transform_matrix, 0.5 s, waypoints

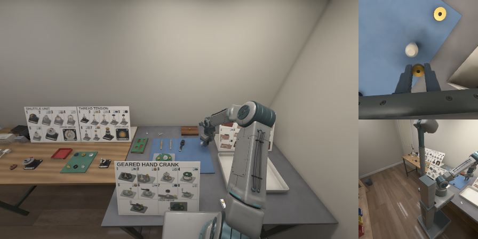R 613 -44 67, 1 0 -100, 61 -79 1, 21. Base. Camera 10 151 788, 78 1 -62, 2 -100 0
matrix: 0.789 0.614 0.005 0.613 0.614 -0.789 -0.005 -0.044 0.001 0.007 -1.000 0.067; gripper: 0.021
base: 0.000 0.000 0.000

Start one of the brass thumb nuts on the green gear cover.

matrix: -0.026 1.000 0.004 0.590 1.000 0.026 -0.009 0.050 -0.009 0.003 -1.000 0.127; gripper: 0.000
